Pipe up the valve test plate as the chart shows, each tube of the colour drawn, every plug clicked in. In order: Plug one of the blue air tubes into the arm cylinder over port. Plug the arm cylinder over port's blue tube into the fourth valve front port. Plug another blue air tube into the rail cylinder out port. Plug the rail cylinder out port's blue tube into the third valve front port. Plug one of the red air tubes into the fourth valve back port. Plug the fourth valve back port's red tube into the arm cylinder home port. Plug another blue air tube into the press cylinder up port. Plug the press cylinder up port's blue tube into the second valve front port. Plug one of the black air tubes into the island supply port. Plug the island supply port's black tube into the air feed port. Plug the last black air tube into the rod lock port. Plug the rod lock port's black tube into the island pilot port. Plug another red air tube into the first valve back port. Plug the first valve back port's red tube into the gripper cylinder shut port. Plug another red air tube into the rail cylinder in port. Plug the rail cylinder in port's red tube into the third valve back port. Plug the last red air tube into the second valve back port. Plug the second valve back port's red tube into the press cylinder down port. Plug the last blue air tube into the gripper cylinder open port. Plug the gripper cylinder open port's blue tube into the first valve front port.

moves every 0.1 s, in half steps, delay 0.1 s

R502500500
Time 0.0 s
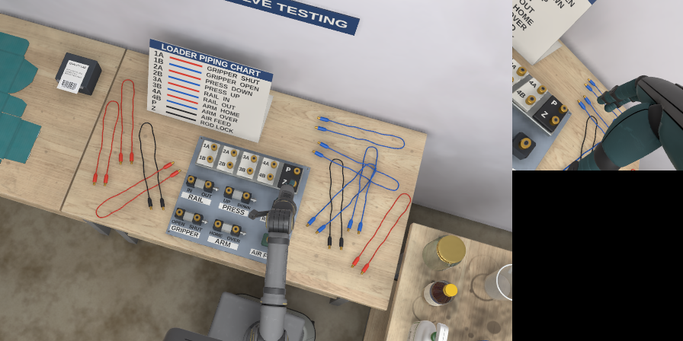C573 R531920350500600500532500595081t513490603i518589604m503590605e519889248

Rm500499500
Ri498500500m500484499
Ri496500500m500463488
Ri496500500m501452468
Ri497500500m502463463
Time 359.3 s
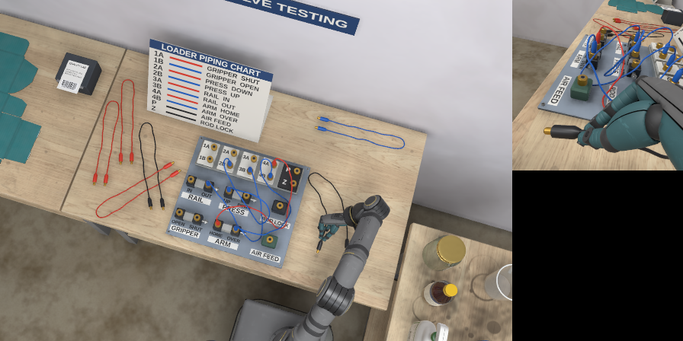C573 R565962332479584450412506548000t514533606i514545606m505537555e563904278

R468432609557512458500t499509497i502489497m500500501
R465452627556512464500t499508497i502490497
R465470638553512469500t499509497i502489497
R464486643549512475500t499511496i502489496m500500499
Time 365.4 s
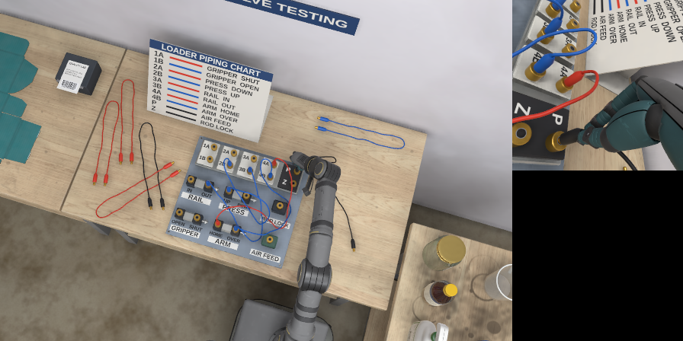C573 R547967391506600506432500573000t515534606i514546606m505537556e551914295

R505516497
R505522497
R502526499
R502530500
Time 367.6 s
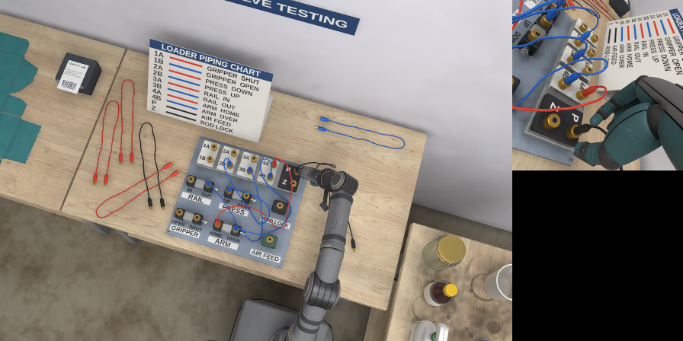C573 R555955373504600507418499558013t512521604i513557605m506537562e555904283

R614500383493452502500
R614500383493452502500
R612502383493450502500
R612508385491448502500
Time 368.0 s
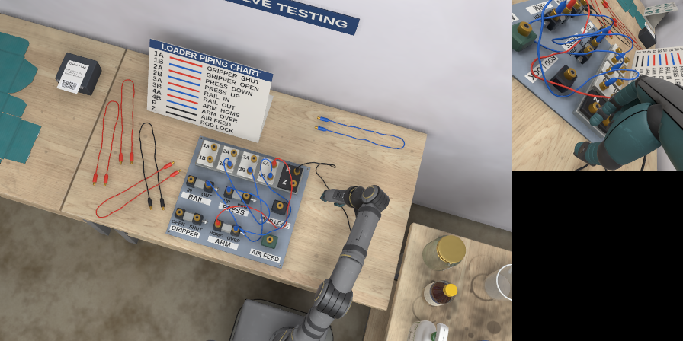C573 R571955357501600505407499537013t512521604i513557605m506537562e562903278

R609520388492448500500
R596552402492446500500
R576588422492448500500
R549614452494460501500
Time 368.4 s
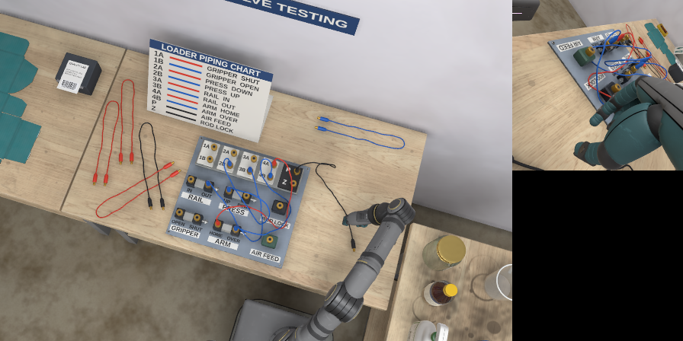C573 R589959338500600501400500506013t512521604i513557605m506537562e570906276

R524622477496476499500
R508608492e511524521
R501586496
R500552498
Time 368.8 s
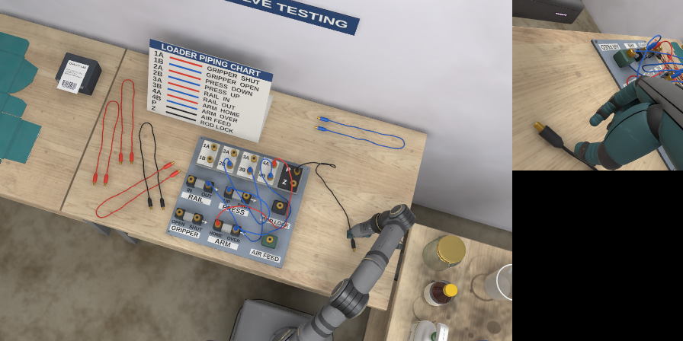C573 R594978333500600499400499492013t512521604i513557605m506537562e574911278

hold
hold
R500500500500498500500
hold
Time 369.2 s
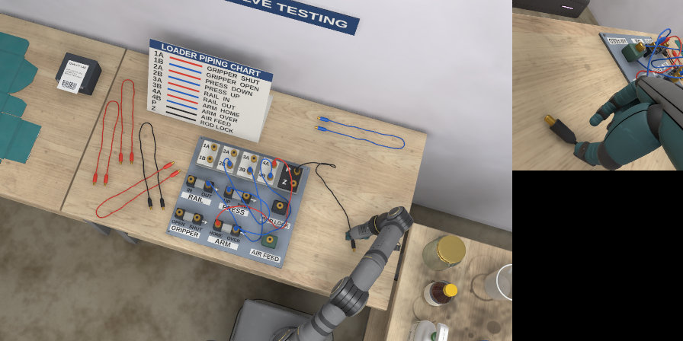C573 R594982333500600499400500492013t512521604i513557605m506537562e575912280

hold
hold
hold
R499510494
R499522487502500500500
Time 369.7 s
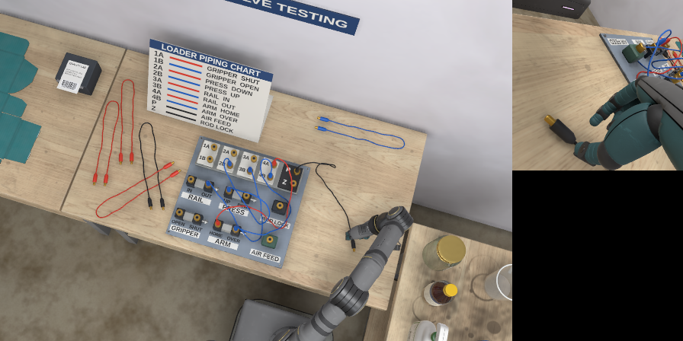C573 R594982333500600499400500491013t512521604i513557605m506537562e575913280

R498536481
R499542479
R500538484502500499500
R501530488
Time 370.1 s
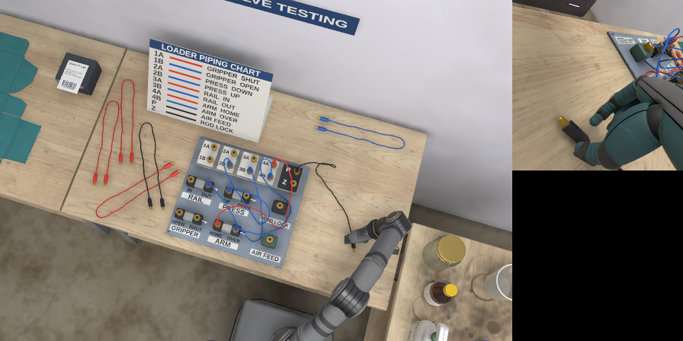C573 R594988330500600500400500491013t512521604i513557605m506537562e575912279

hold
hold
hold
Rt500503500i500498500
Rt500506500i500496500
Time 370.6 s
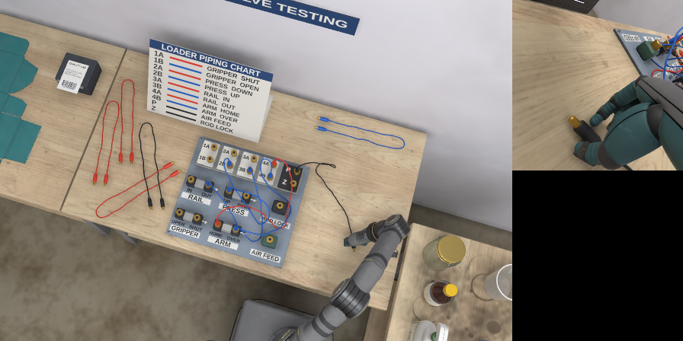C573 R594990329500600501400500491013t512521604i513557605m506537562e575912279

hold
Rt500505500i500495500
Rt501504500i501495500
Rt501504500i501494500
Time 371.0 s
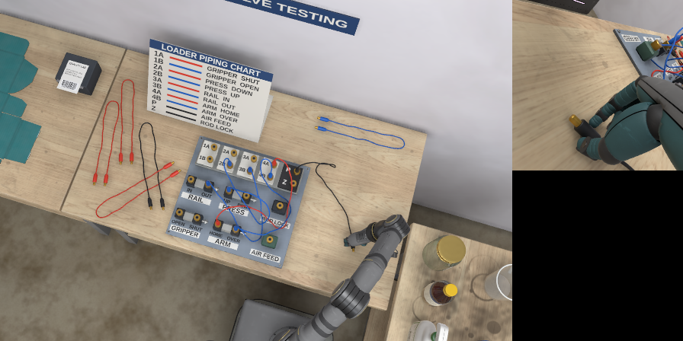C573 R593990329500600501400500491006t512527604i512555606m506537562e575912279

Rt500504500i501493500
R502504500t500502500i501493500
Rt500502499i501495498
Rt500506498i501491497m500500498
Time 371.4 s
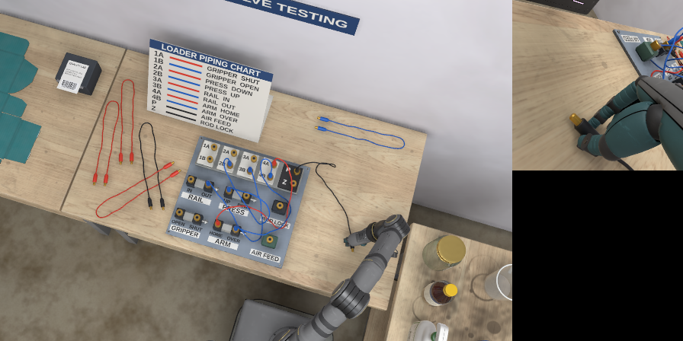C573 R593990329500600501400500491003t513529605i513553607m506537562e575912279

Rt501508497i502490496m500500497
hold
Rm500500497
hold
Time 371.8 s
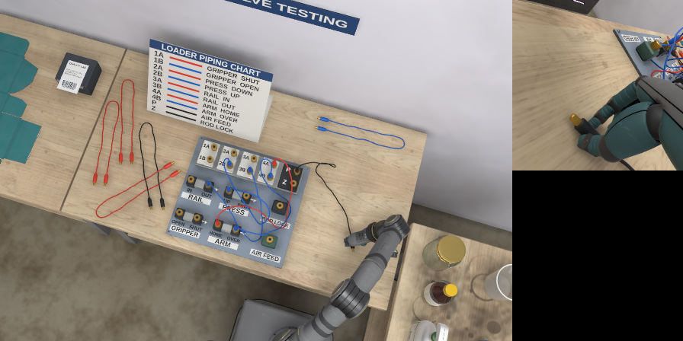C573 R593990329500600501400500491002t513530604i513552605m506537560e575912279

Rm500500497
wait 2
R502476500m500500498
R500448502500504500500
R490408508500518500500
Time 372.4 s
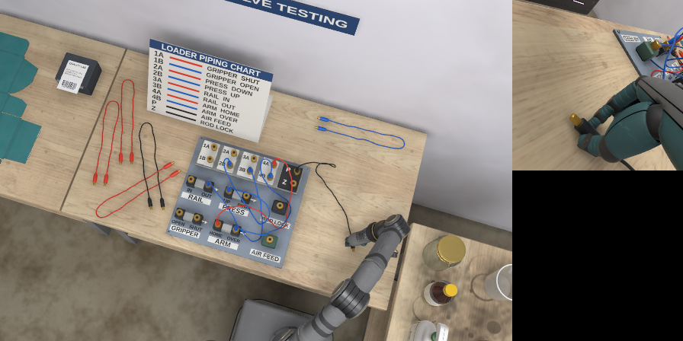C573 R594989329500600500400500491002t513530604i514551605m506537556e575912279

R475390517500534500500m500500498
R449404531500556500500
R428434544500568502500
R425468546500564502500
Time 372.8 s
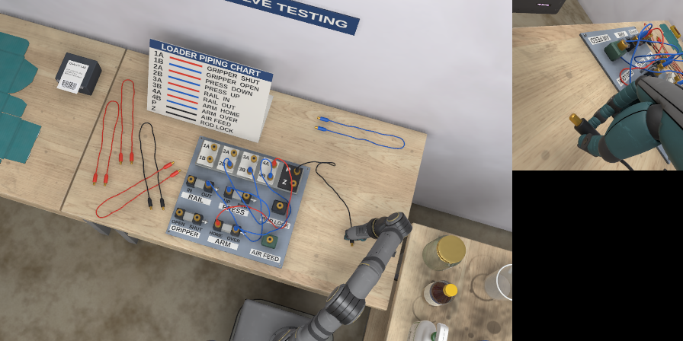C573 R589974332501600501401501511002t513530604i514551605m506537554e570905274

R439486539500552502500
R463496524
R483498512500516500500
hold
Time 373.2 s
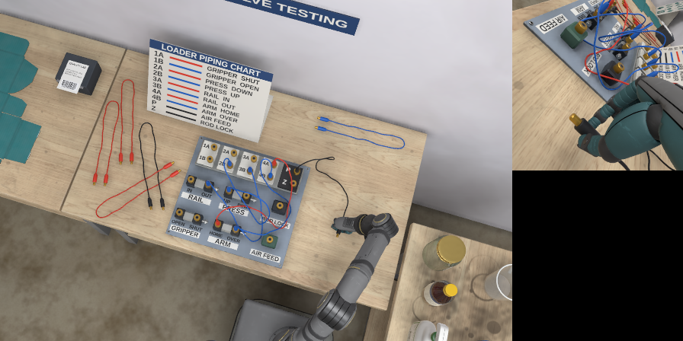C573 R580971338500600500407500538002t513530604i514551605m506537553e564899270

hold
R500500500
hold
B496500500
B484500500
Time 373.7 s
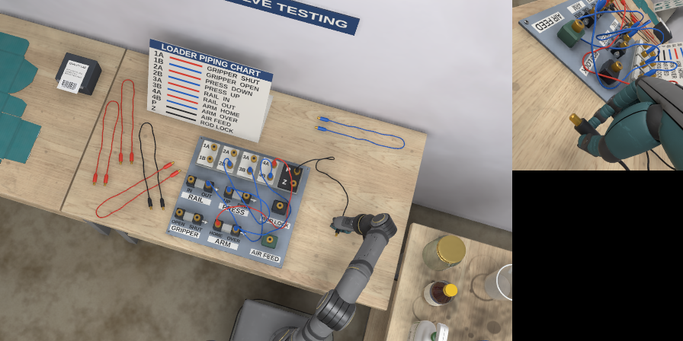C573 R579971338500600500408500539002t513530604i514551605m506537553e563899270

B468500500
B453500500
B444500499
Rt502508498i500492498 B441500499
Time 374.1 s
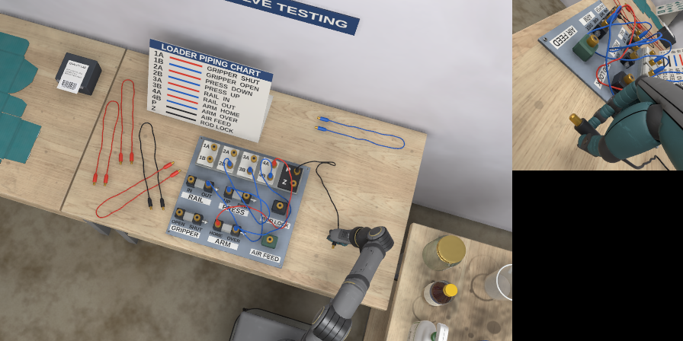C573 R575971326500600500408500539002t513530604i514551605m506537553e560899260

B445500500
B455500500
B470500500
B487499500
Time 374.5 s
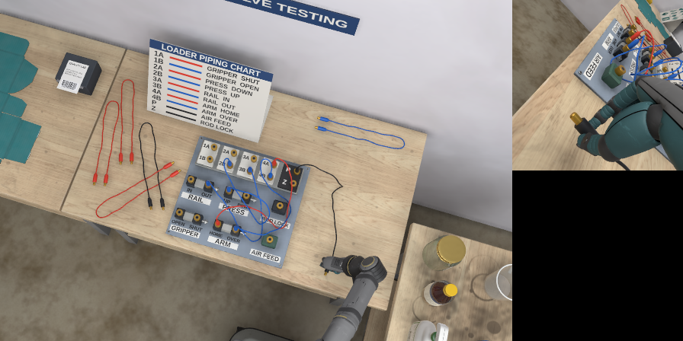C573 R569971305501600500408500539002t514530604i513552606m506537553e553899239

hold
hold
hold
hold
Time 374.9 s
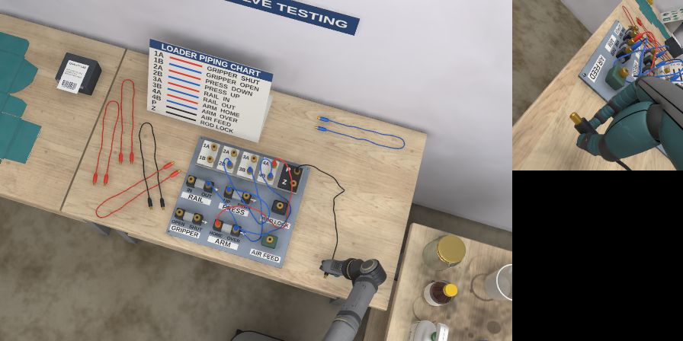C573 R569971305500600500408500539002t514530604i513552606m506537553e553899236

hold
hold
R487500509500512500500
R471500520500526500500
R444500536500544500500
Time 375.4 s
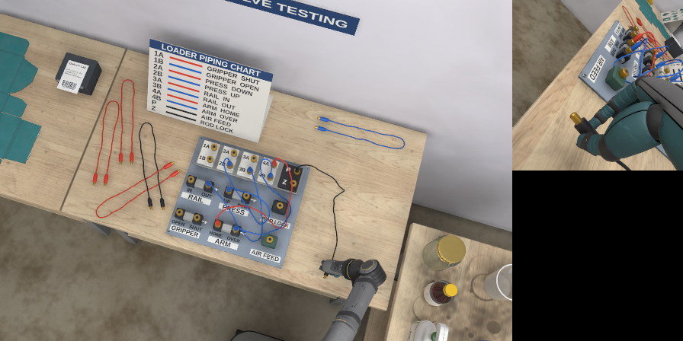C573 R569971304500600500408500540002t514530604i513552606m506537553e553899236

R425502548500558500500
R411516555500568500500
R408536556502572500500
R430566543502564500500
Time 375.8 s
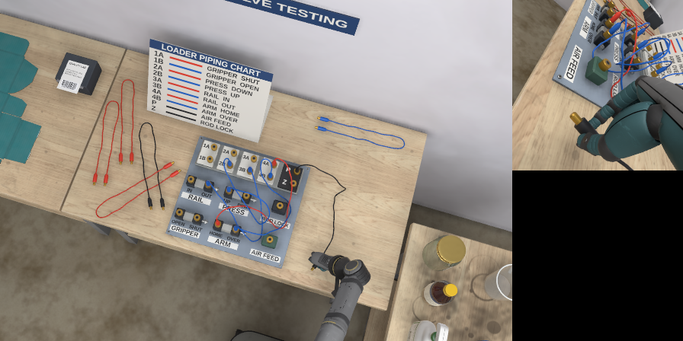C573 R558972311501600499423501563002t514530604i513552606m506537553e546895233

R459588527502550500500
R483592510500532500500
R495578503t499508498
R500550500
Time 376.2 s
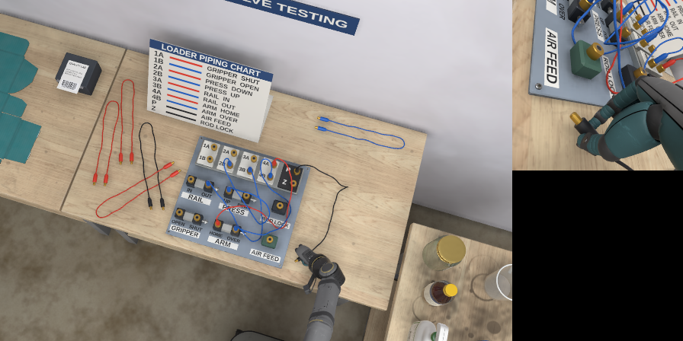C573 R549984317500600500446500584002t514530604i513552606m506537553e543895234

hold
hold
hold
hold
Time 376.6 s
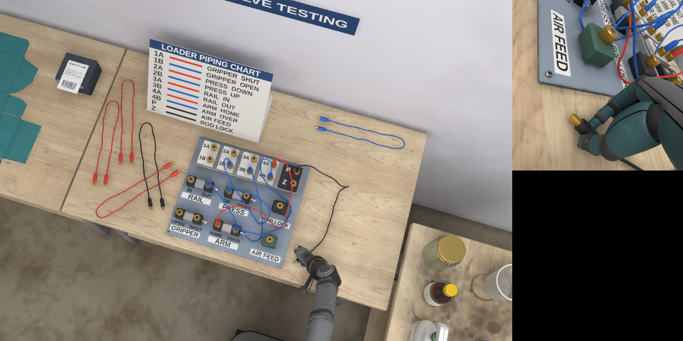C573 R549990317500600500448500585002t513530605i513552606m506537553e545897236

Rt501506498i501494498
Rt500502499i500498499
Rt500499500i500501500
Rt500499500i500501500
Rt500498500i500502500
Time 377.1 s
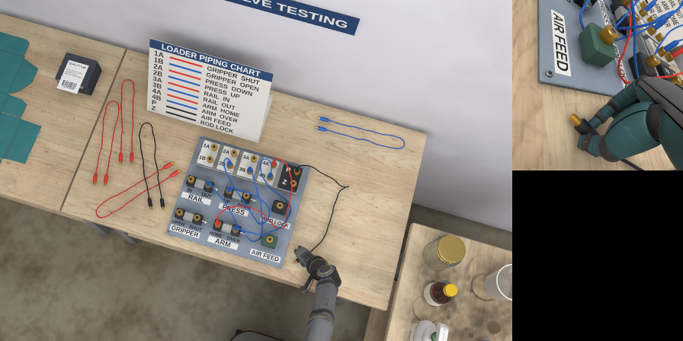C573 R549990317500600500448500585004t513529605i513553606m506537553e545897236

Rt500498500i500502500
Rt500494500i500505500m500500501
Ri500503500m500499504
Rm500500505
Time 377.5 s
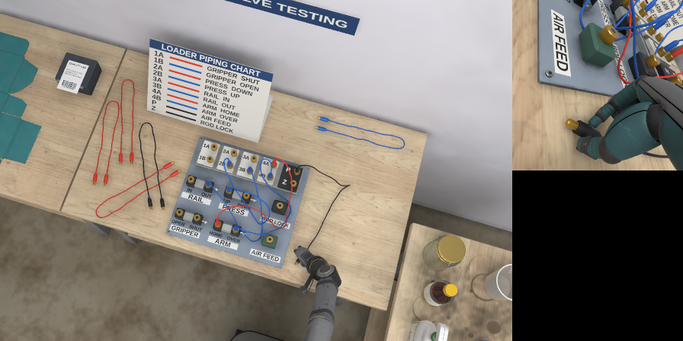C573 R549990317500600500448500585008t512526605i513555606m506537554e545897236

Rm500500505
Rm500500505
Ri500499500
R500498500
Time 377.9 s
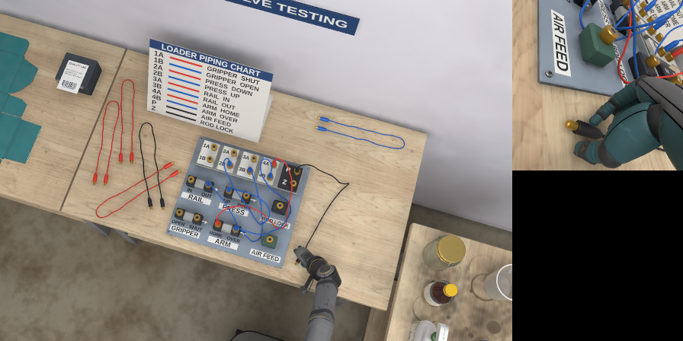C573 R549990317500600500448500585012t512522605i513557606m506537559e545897236

Rm499500502
R500492500
R500474500
R502454500499500504500
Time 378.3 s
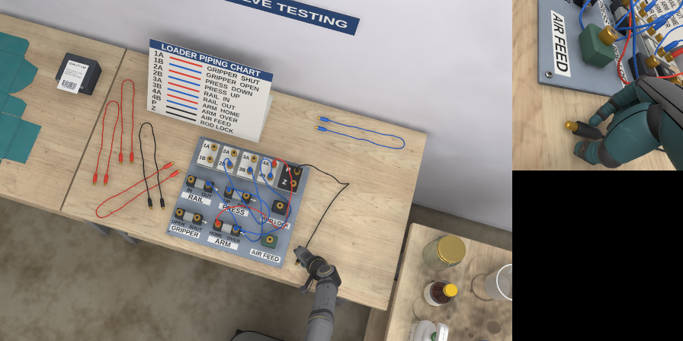C573 R549990317500600500448500585012t512522605i513557606m505536562e545896236

R507434504492500515500
R516426510485500529500t500503500i500496500
R529434517475500543500t500504499i500495499m500500499
R541452524467500552500t501508498i501491498m500500498
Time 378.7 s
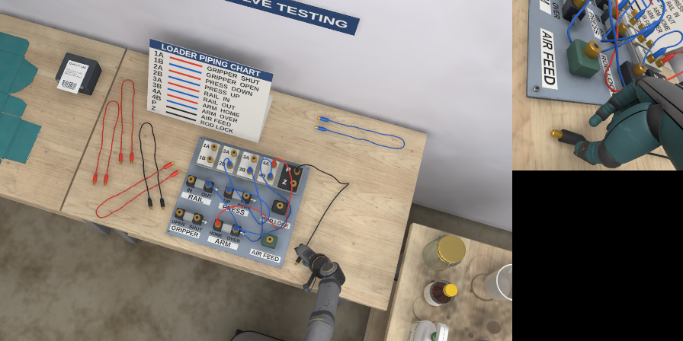C573 R549981317494600497448500585011t512523605i513556606m505536563e544895235

R551474529464500557500t500501500i500498500m501500500
R554490531463500561500t500503499i500496499m500500499
R554500531462500563500t500498501i500503501m500500501
R552506531465500561500i500502500
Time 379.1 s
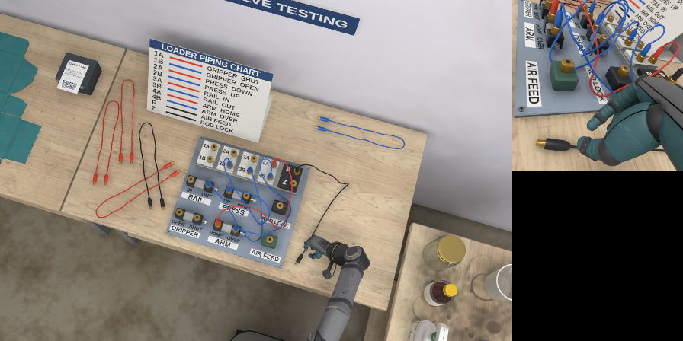C573 R555975321466591479448500585004t513527604i513550605m505536562e554905245

R543520525468500556500
R533536518472500549500
R519548509479500534500
R509550504489500520500
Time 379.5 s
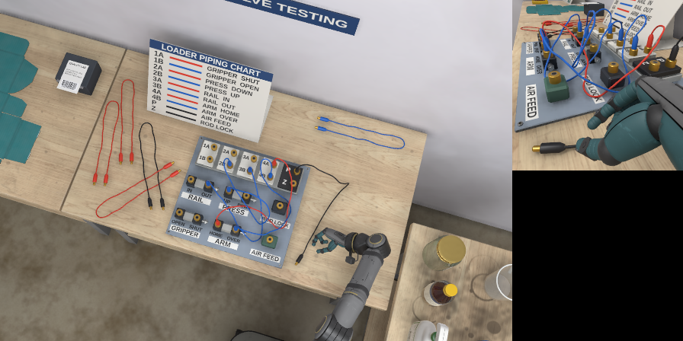C573 R562976325439570463448500585006t513526604i513552605m505536562e565926256

R504536501
R500520500
hold
hold
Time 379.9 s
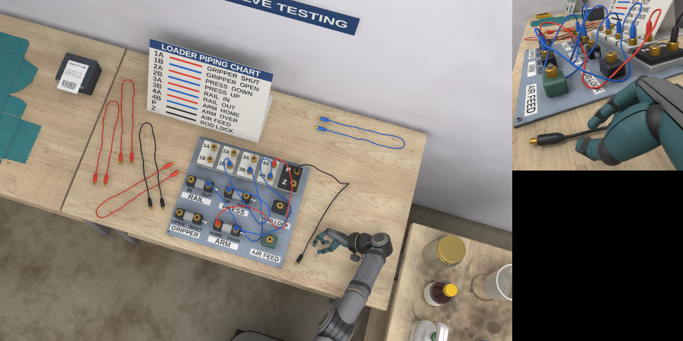C573 R563983325433563460448500585006t513526604i513552605m505536562e568936259

hold
R500478500
R499456496500498500500
R489434479498488501500
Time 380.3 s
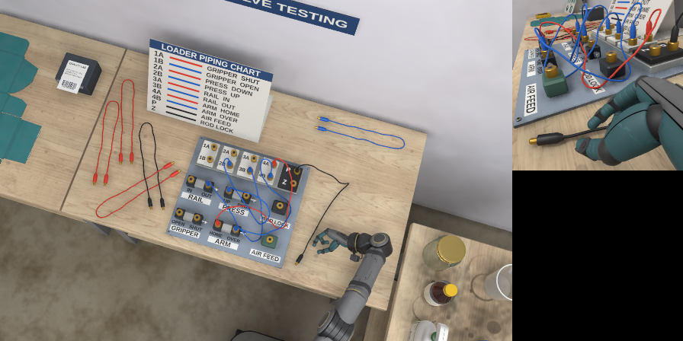C573 R562982325433563460448499585006t513526604i513552605m505536562e568936259

R477428458497476505500
R472444446497474505500
R471466448497476505500
R482486463
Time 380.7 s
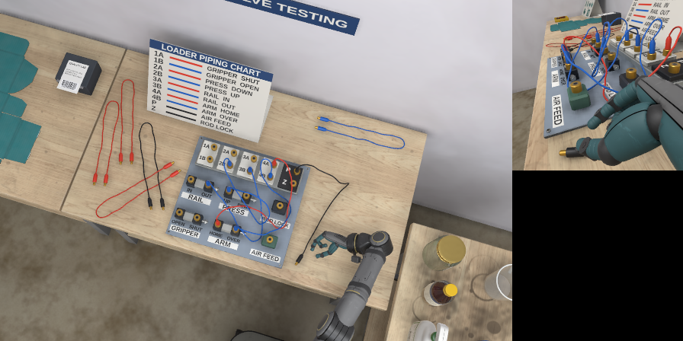C573 R559972319437561452439499579006t513526604i513552605m505536562e567929257

R490496481
hold
hold
hold
B504500500
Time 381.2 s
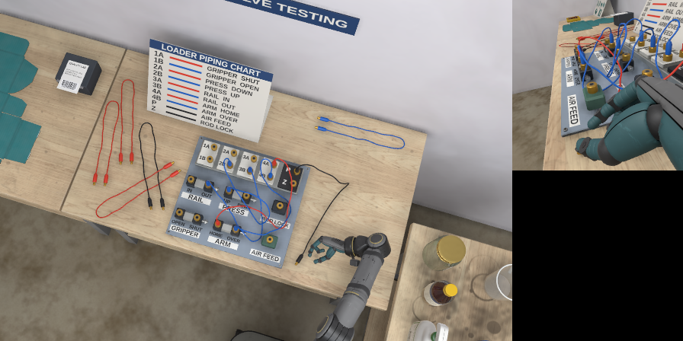C573 R558971315439560449436499577006t513526604i513552605m505536562e566925256

B516500500
B532500500
B547501500
B556501501
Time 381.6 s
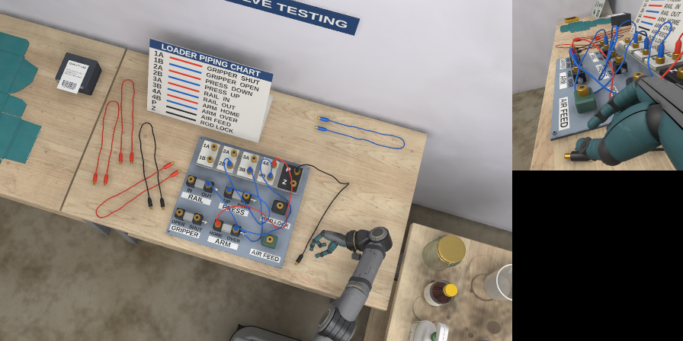C573 R560971323439560449436499577006t513526604i513552605m505536562e567926261

B559501501
B554500500
B544500500
R499498496 B528500500
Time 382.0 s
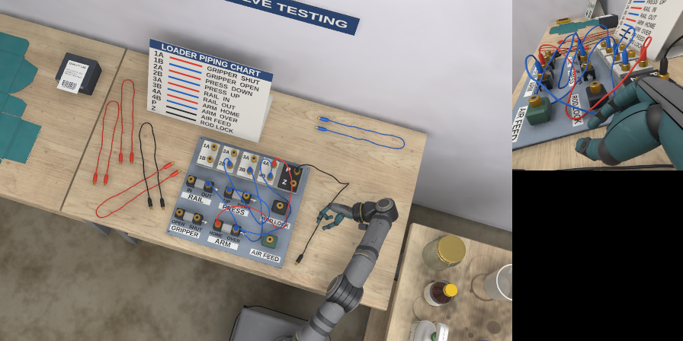C573 R566971345439560449436500576006t513526604i513552605m505536562e574926283

hold
hold
hold
hold
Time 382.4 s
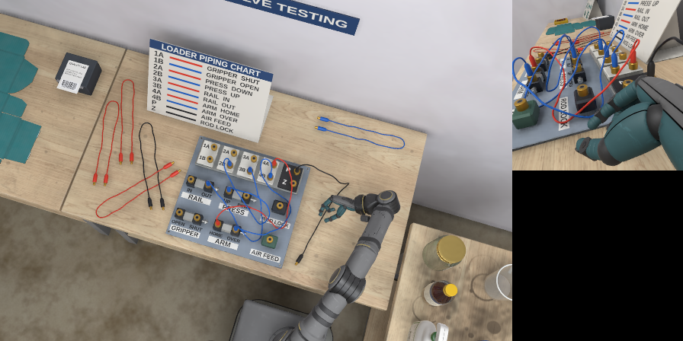C573 R567971349439560449435499576006t513526604i513552605m505536562e576925289

hold
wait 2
R495488488500494500500
R484480473498488501500
R465482440497476503500
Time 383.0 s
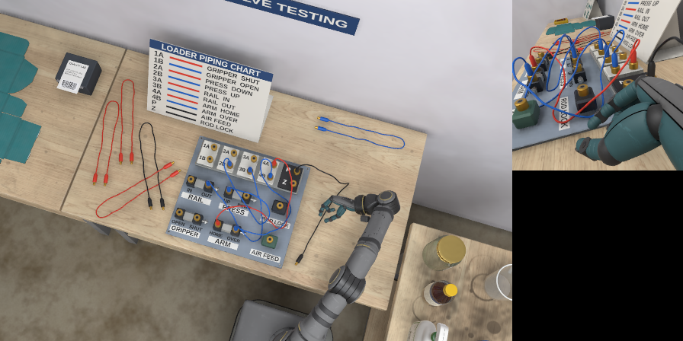C573 R567971349439560448435499576006t513526604i513552605m505536562e576925289

R449500412495468505500
R446538407495462505500
R455572423493464504500
R472584454495472503500
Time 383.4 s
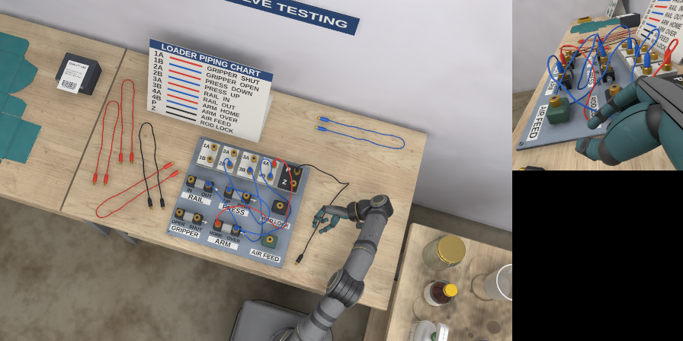C573 R561970337446558439425500566006t513526604i513552605m505536562e573918286

R487574478
R496548491
hold
hold
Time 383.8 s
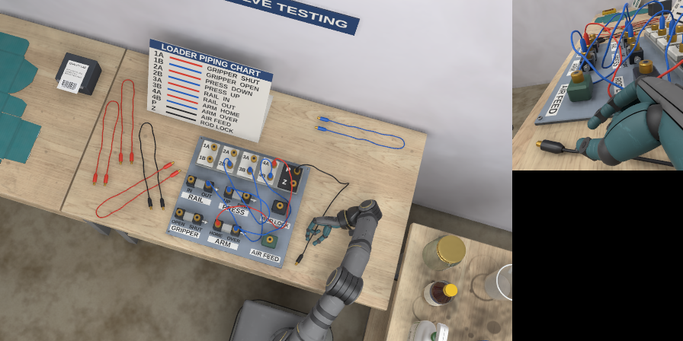C573 R558982331453555431417500556006t513526604i513552605m505536562e573921288

hold
hold
R496504493
R487512485
R481520475
